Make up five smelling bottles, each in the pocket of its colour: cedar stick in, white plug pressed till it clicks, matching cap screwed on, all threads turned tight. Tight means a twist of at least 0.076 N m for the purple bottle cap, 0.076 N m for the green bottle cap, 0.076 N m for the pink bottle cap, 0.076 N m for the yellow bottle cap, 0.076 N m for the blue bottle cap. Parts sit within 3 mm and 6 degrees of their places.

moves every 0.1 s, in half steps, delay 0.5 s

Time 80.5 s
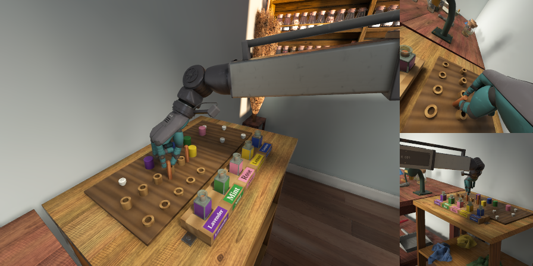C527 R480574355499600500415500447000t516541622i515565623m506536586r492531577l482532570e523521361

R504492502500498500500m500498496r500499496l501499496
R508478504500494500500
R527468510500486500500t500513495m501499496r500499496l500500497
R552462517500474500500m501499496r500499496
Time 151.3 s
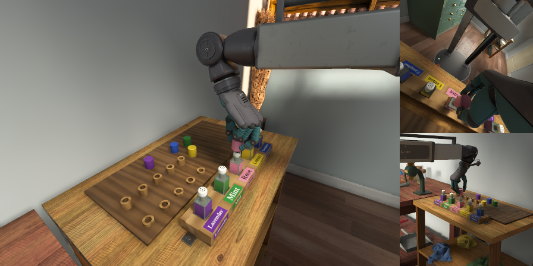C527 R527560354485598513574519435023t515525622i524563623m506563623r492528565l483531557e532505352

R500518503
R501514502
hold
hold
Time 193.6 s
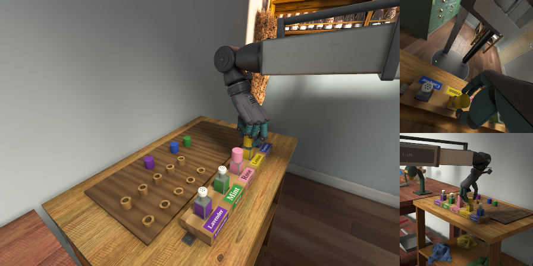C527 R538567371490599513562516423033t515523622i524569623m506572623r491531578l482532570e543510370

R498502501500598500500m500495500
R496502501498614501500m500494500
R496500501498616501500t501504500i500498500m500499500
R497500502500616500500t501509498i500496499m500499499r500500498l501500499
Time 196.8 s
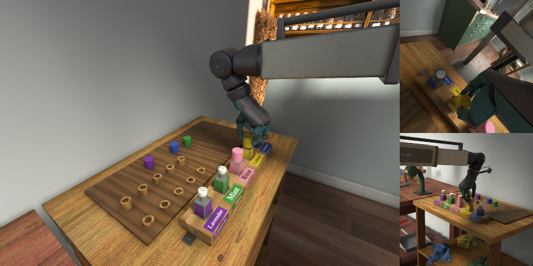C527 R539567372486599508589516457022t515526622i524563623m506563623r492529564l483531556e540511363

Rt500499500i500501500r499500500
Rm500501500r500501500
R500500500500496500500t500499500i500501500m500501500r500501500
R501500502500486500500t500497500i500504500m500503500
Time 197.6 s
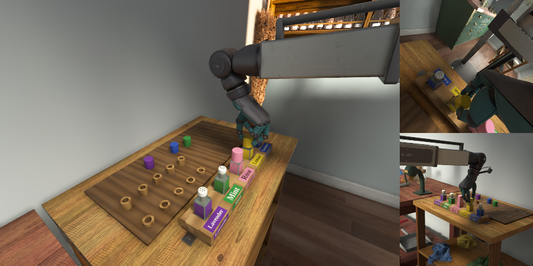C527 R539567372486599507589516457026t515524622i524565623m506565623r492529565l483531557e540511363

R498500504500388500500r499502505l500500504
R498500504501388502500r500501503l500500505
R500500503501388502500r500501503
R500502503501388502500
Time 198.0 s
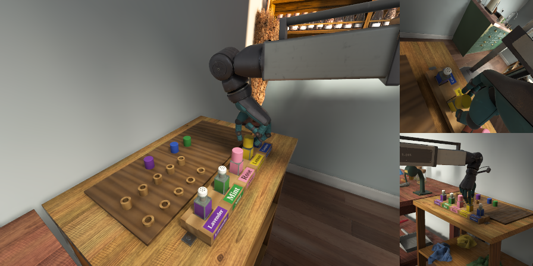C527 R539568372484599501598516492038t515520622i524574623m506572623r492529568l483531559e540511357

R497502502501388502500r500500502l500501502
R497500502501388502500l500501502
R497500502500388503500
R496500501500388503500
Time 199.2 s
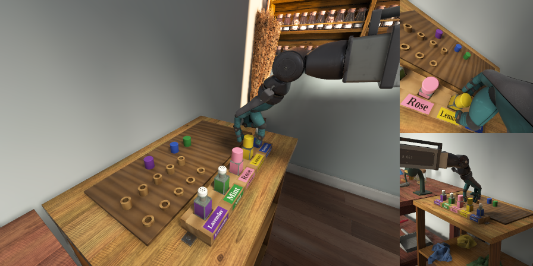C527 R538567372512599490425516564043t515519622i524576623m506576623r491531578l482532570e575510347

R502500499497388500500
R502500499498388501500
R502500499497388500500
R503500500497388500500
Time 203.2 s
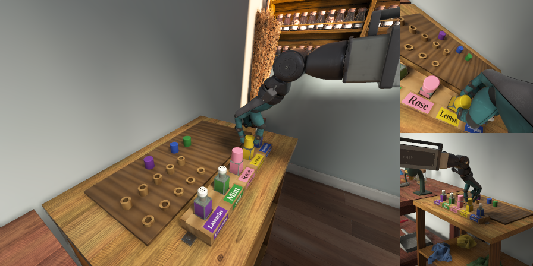C527 R538568372509599487436515576023t514525622i524562623m506563623r492528567l483530558e574510345

R502502499500618497500
R500502497498618497500
R500500497498616497500
R499500498498616497500
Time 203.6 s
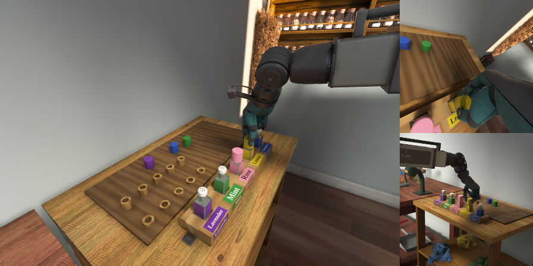C527 R538568372495599485517516597023t514525622i524562623m506563623r492528565l483531556e561511340

R498502497499618498500
R498502497499610498500
R500500500496568498500
R498500501497524500500
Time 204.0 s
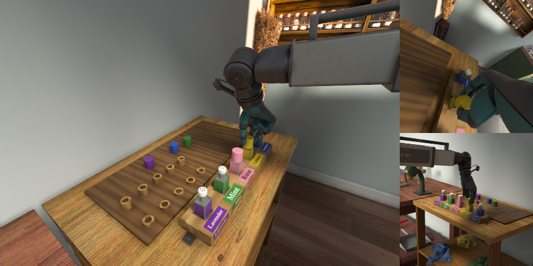C527 R539568372484599495591517539023t514525622i524562623m506563623r492529564l483531556e543511350

hold
hold
Rt501510498i499494499m500495499
R500502503500498500500t500503499i500498499m500498499
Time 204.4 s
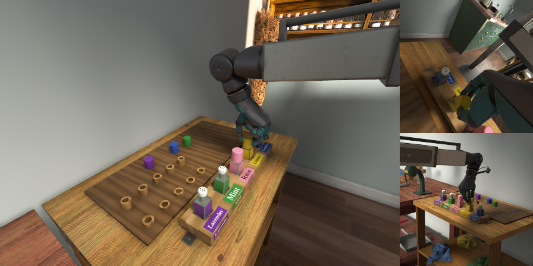C527 R539568372485599507593516466023t514525622i524562623m506563623r492529564l483531556e540512361

Rt500499500i500501500m500501500r500499500
R498500501500498500500r500500501
R498500501500496500500t500499500i500501500m500501500r500500499
R500502503500486500500i500501500m500501500r500500499
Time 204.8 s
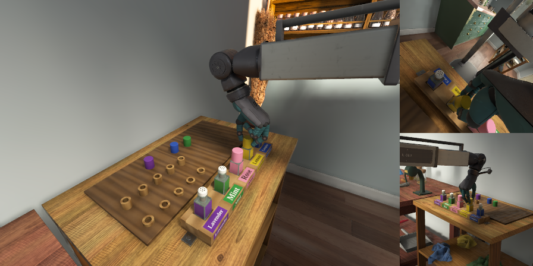C527 R539568372486599507589516456023t514525622i524562623m506563623r492529564l483531556e540512363

R501502502500450500500t500497500i500505500m500503500r500500499
R502500503500412500500t501494500i500513500m500509500r500500503l500499504
R501500504500394500500t501494500m500510500r500499505l500500504
R499500506500390500500t501497500i499507500r499501509l499500507
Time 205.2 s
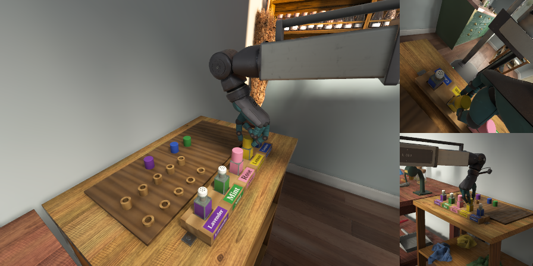C527 R539568372486599507590516458026t514523622i525564623m506565623r492529565l483531557e540512363

R498500504500388500500t501500500l500500505
R500500503500390500500t500501500r499502507l500501509
R500500503501390502500r499502505
R498498504501396502500t500501500r500501503l500501503
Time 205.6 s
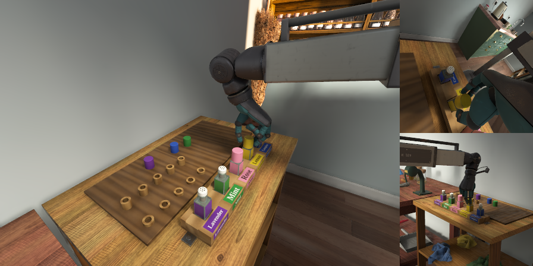C527 R539568372484599499598516512040t515518622i525574623m506572623r493529567l483531559e541512353

R498498501503434500500r500501501l500501502
Rl500501502
hold
hold
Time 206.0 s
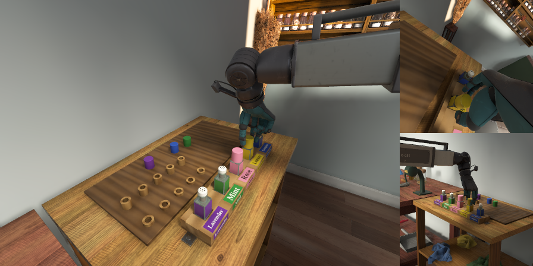C527 R539568372490599488565516574043t515518622i524576623m506576623r492530575l483531566e548511344

R500500503498506501500t500504500i500494500m500496500
R501500504498510501500t500505500i500493500m500494500l500500501
R501500504500510500500t500505500i500492500
R500500503500506500500t500504500i500492500m500494500
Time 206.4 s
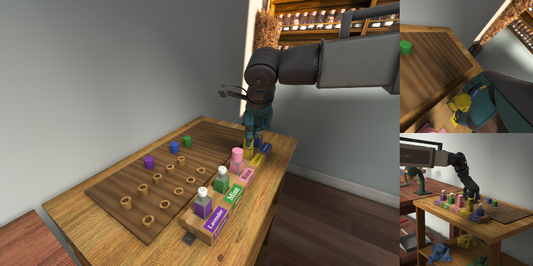C527 R538568372495599486532515594042t515519622i524576623m506576623r491531578l482532569e557511340

R498500501500506500500t500504500i500492500m500494500
R498500501500508500500t500504500i500493499m500494500
R500500500500514500500t500500499i500498500m500494500
R501500502500524500500m500494500
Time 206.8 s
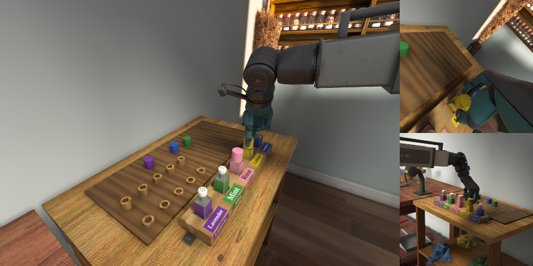C527 R539568373494599486537515592032t515523622i524570623m506571623r491532578l482532570e556511340

R501500502500546500500t501507499i499497500m500498499
R500502500500564500500t502515497i499494499m500496498r500499496l501500498
R499502498499556498500t502518496i499492499m500495497l501499496
R500500500499540498500t503517495i499491498m499492496r500499496l502499496
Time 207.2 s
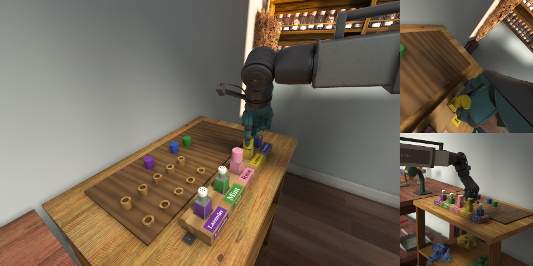C527 R538568372492599487543515589025t515524622i524564623m506564623r491532578l482532570e555511341

R500500500499532498500t504518495i498490498m499490496r500499496l502499496
R500502500500530500500t505519494m499489496r500499496l501500496
R500502500498530501500r500499496l501499496
R500500500497530500500m500490496r500499496l501499496
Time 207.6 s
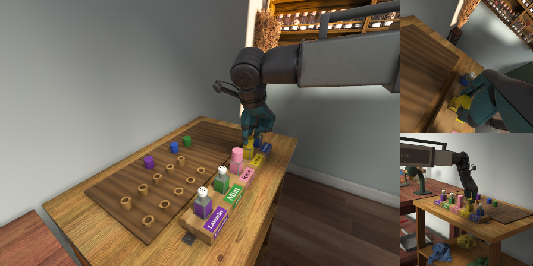C527 R539568373488599491571515569023t514526622i524563623m506565624r491531577l482532569e550511343

R500500500499530498500t507519494r500499496l501500496
R499502498500528500500
R498500501500490500500t511519494r500499496l500500498
hold
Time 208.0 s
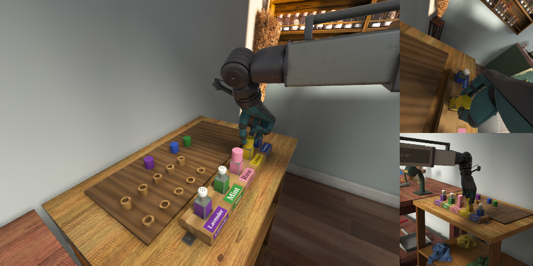C527 R539568372486599494587516547022t512526622i524563623m506564623r492530572l484531563e545511347

R500500500m499488495r500500496l500500499
hold
hold
Rt506511497i499495499m499494498r500500499
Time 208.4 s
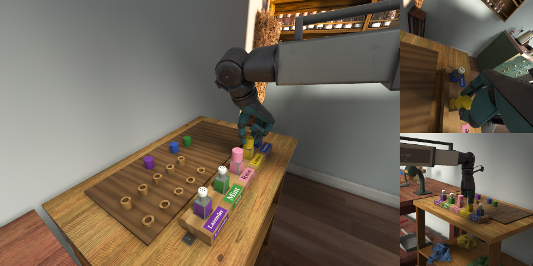C527 R539568373485599495591515538022t510527622i524562623m507565623r492529568l484531558e543511349

R500500500498498501500t501501500i500499500m500499500r500500501
Rt500499500i500501500m500501500
hold
Rt501500500i500501500m500501500
Rt501499500i500501500m500501500
Rt501496500i499505500m500505500
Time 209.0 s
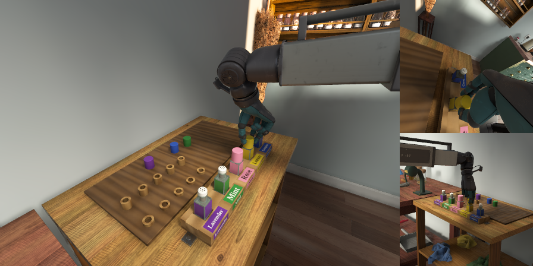C527 R539568372486599495589515542023t511526622i524563623m506565623r492528566l484531557e544511348

Rt503492500i500515500m500509500r500500503l499500506
R500500503t503491499i499516499m500510499r500502505l499500505
R498478504500482500500t503492500m500509499r500501506l499501510
R494450505500456500500t502496500i500504500l500501507
R469448512498436501500t501500500r499501503l500501504
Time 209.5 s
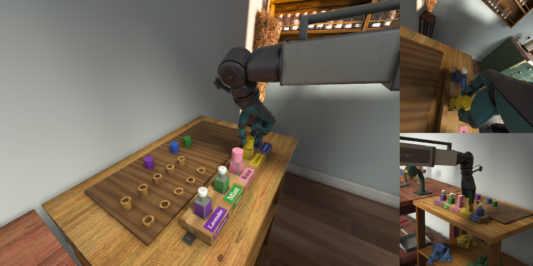C527 R539568372485599494589516542027t511524622i525565623m507567623r492529567l484531557e544511348

R435468522498424501500i500499500r499501503l500501502
R413490530500418503500t500501500l500501502
R407504532500416503500r500501503l500501502
R409514531500416503500l500501502
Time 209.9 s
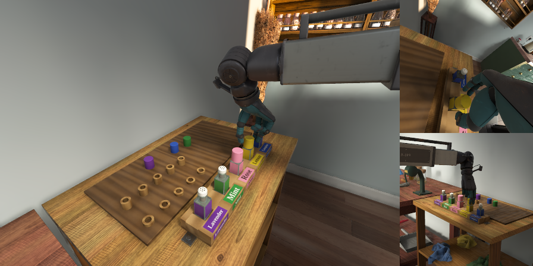C527 R538565373486599493585516551050t514514622i524580623m507579623r492530573l482531565e546507346

R409520531497418502500l500501502
R409520531497418502500l500500502
R408520530500416503500
R408522530500416503500
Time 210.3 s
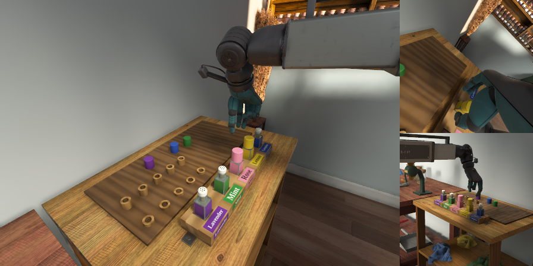C527 R527558376491599486550516585050t515515622i524580623m507580622r491531576l482532568e542503346

R409524528498416504500
R412530529498418504500
R416538526498418504500
R432546522500426503500
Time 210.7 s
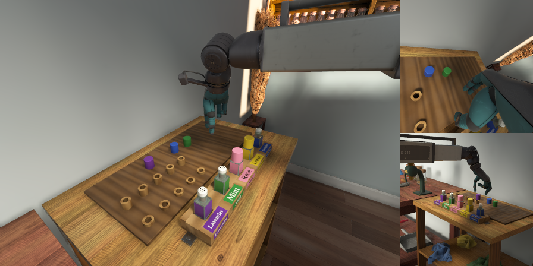C527 R507562382502598482491518598050t515515622i524580623m507580622r491531578l482533570e534506353

R455552516500440503500
R477540509500464503500
R492518503498486501500
hold
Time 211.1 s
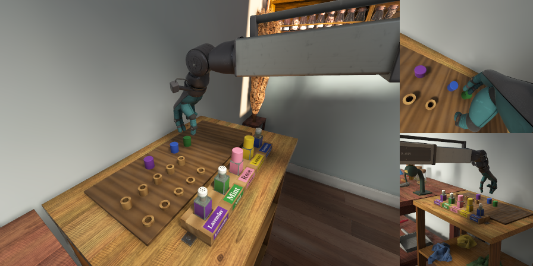C527 R486568389514598487429519568050t515515622i524580623m507580622r491531579l482532570e521512368

hold
R500510500i500499500
R502522499501500502500t500504500i500495500m500496500
R500526500i500494500
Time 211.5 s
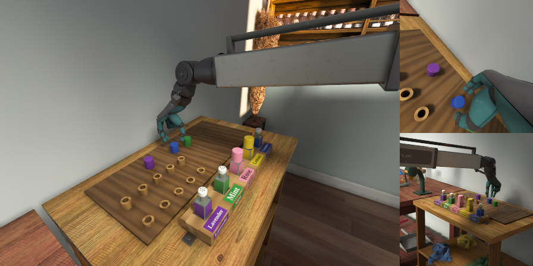C527 R478577391517598493409519538050t515515622i524580623m507580622r491531579l482532570e517519375

R500524500t500504500m500496500
R501518502i500496500m500496500
R501512502i500496500m500496500
Rt500502500m500496500
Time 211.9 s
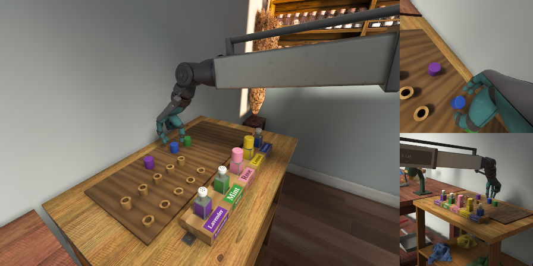C527 R478577391517598492409519538050t515515622i524580623m507580622r491531579l482532570e517520375

Rt500504500i500497500m500496500
Rt500505500i500497500m500496500
Rt500505500i500497500m500496500
Rt500505500i500497500m500496500
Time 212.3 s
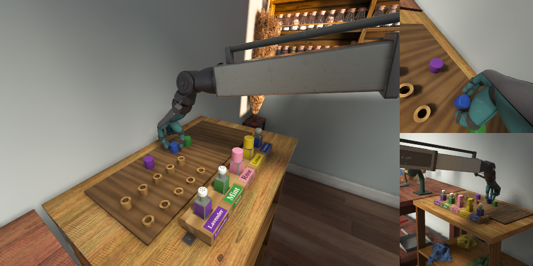C527 R478582391517598493409518538041t515519622i524574623m507575622r491531579l482532570e517524375

Rt500505500i500497500m500496500
Rt500505500i500497500m500496500
Rt500500499i500501500m500496500
Rt500505499i500499500m500499500r500500499
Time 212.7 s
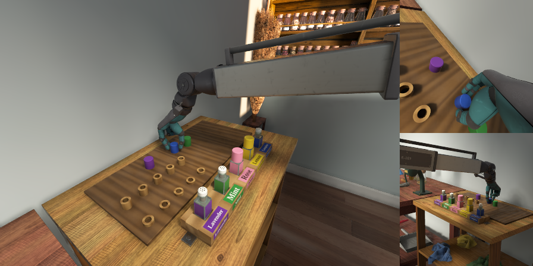C527 R478583391517598493409518538033t515522622i524569623m507570622r491531579l482532570e517525375

Rt501510497i499497499m499498499r500499496l501500498
Rt501512497i499495499m499497498l502499496
Rt501508498i499497499r500499496
R501498502t501508498i500495499m500495498r500499496l502499496
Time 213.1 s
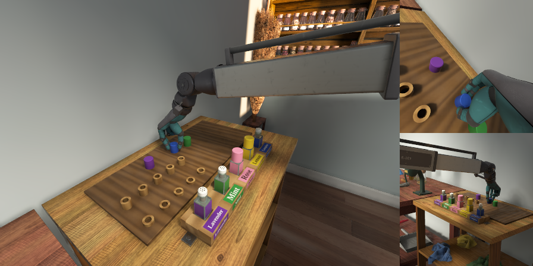C527 R478583391516598493409518538025t515526623i524567623m507566623r491531579l482532570e517525375

R503488500500494500500r500499496l501499496
R510476500500482500500t500509498r500499496l501499496
R533468498500460500500r500499496l501499496
R558466498497440500500r500499496l501500497
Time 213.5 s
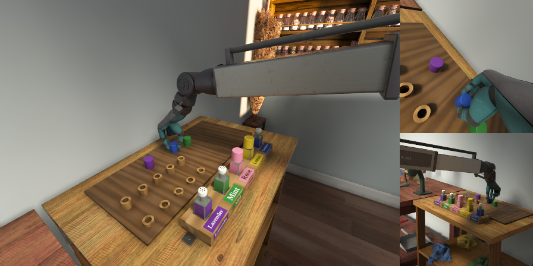C527 R478583391516598493409518538024t515528622i524567623m506566623r492531576l483532567e517525375

R572466497497428500500t501510497i499495499m500494498r500499496l501500497
R576468497498424501500t501511497i499494499r500499496
R579472497498422501500r500499496l500501498
R579474497499424498500r500500496
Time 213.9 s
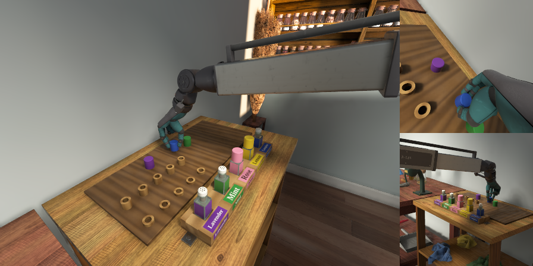C527 R479580391517598494407518532024t515528622i524567623m506566622r492530572l483530563e518522376

R579476497499424498500t502511497l500501499
R580476499499422498500
R580476499499422498500r500500497
R582476497499424498500
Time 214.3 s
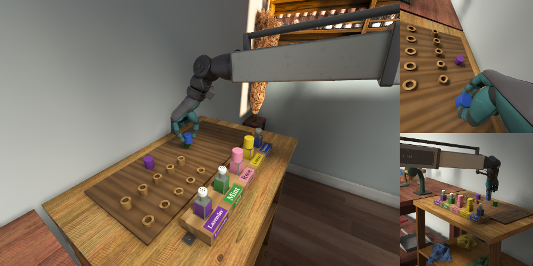C527 R495572390517598505405518476023t515528622i524567623m506566622r492528568l484530559e533515384

R582476497499424498500
R582476497499424498500
R580476499499422498500
R582478500500422497500
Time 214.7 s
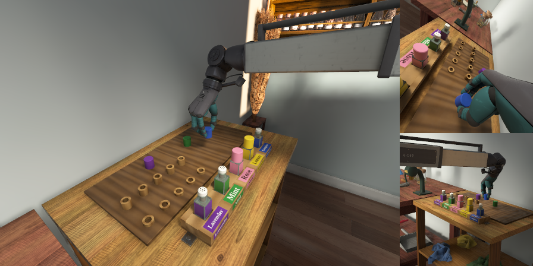C527 R512567390512598514433519428023t515528622i524567623m506566622r492528566l483531557e541510390

R583480499500424497500
R580486499500426497500
R567500501500436497500
R550512501500452497500
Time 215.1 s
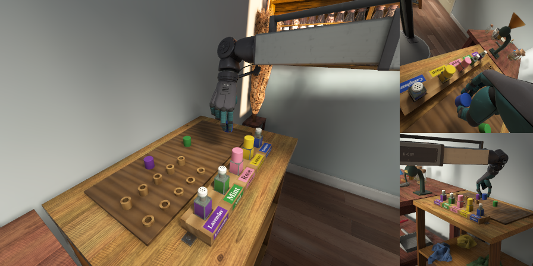C527 R529562389502598519483519403023t515528622i524567623m506566622r492528565l483531556e548505390

R527510500500474497500
hold
hold
R498502501499500498500
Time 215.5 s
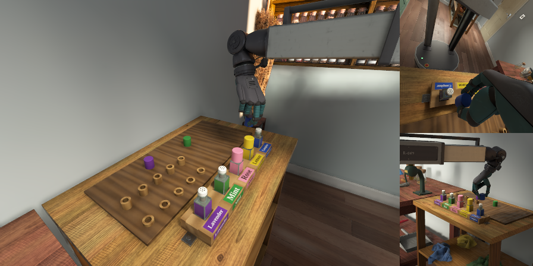C527 R546558389491598518537520409023t515528622i524567623m506566622r492528564l483531556e555503386

hold
R500504503496500495500
R498508504493500490500
R497512502
